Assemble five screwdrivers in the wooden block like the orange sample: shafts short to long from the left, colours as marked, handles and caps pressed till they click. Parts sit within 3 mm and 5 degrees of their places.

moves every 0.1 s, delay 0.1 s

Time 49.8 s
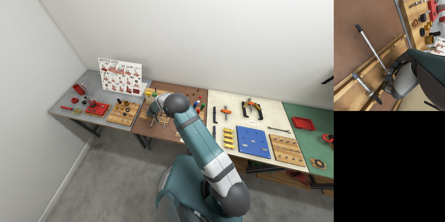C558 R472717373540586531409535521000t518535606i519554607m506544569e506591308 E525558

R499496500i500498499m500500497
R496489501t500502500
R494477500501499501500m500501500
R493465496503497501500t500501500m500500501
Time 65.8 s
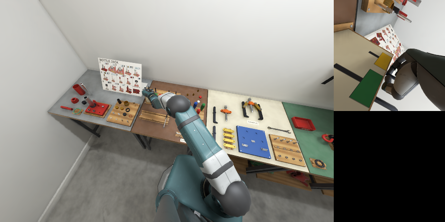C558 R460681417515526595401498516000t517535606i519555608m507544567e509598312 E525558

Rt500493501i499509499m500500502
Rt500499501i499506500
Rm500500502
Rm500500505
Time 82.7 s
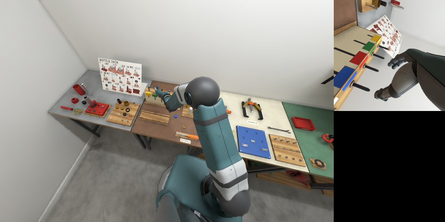C558 R493665400527543587407489534074t515504624i521591626m504593625e523568303 E525558

R532496512488511509500t500512500i500488500m500488500
R530497512489511509500t500511500i500488500m500488500
R529499511489511509500t500509500i500489500m500488500
R529500511489511509500t500499500i500499500m499500500
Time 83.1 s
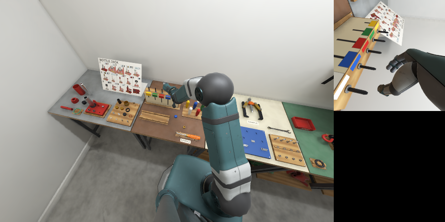C558 R507664404532561573415484551044t515518625i521577625m505578625e530564302 E525558

R528500511489511509500t500501500i500496500m500497500
R526500511489511509500i500498500m500499500
R526501510490512510500
R526503510490512510500t500502500
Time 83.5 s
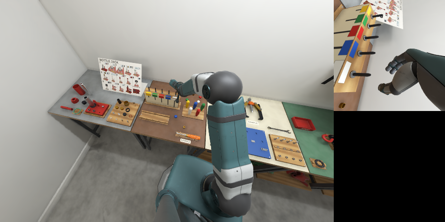C558 R518664408533576555428483567039t515519625i521572625m504574625e536563302 E525558

R526504510490512509500t500502500i500498500
R525506510491512509500t500502500
R524508509491512509500t500502500m500499500
R524510509491513509500t500501500i500501500m500498500
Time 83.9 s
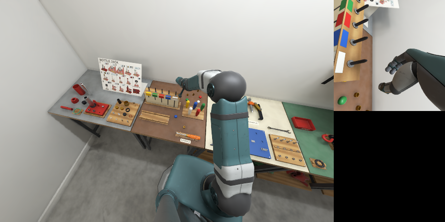C558 R529667412530588537444484582035t515521625i521570625m504574625e540565305 E525558

R524512509491513509500
R522516509491513509500
R520518508492513509500
R518522507492513508500
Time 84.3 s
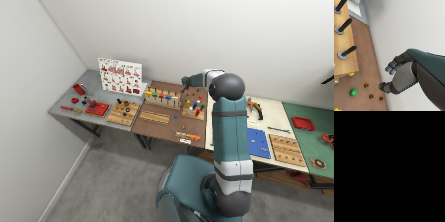C558 R539674415522596519464490593034t515522625i521571625m504572625e544570310 E525558

R517525507491513508500
R514530506491513508500
R511533505492513508500
R508538503492513508500
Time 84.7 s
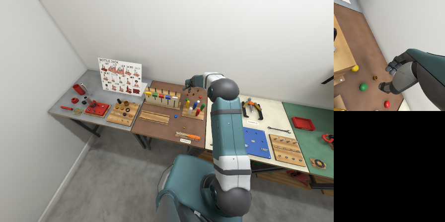C558 R545686417512599502484500599034t515522625i521571625m504572625e548581316 E525558

R505540502492512507500
R503535502494509505500
R502527501496506504500
R501514500499503502500
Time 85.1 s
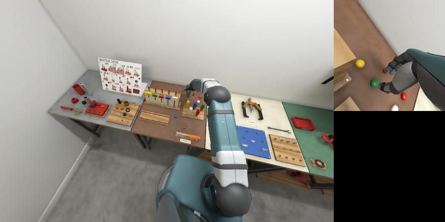C558 R546702418501600490499510600034t515522625i521571625m504572625e549595321 E525558

hold
R500500499500500500500
hold
hold
R500512496503500500500
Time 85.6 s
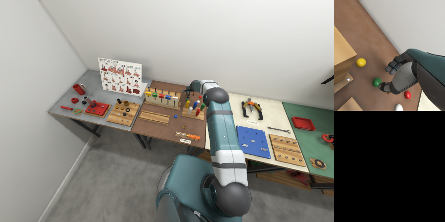C558 R546704418500599489501511599034t515522625i521571625m504572625e549598322 E525558

R500525493506500500500
R500527495
R500521498
R500512499
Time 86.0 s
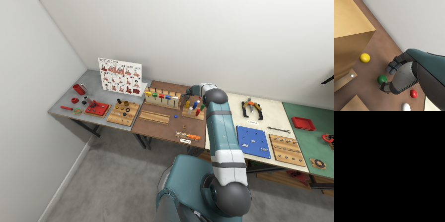C558 R546713416500600494501506600034t515522625i521571625m504572625e549601323 E525558

R501504500
hold
Rt500506500i500495500m500495500
hold
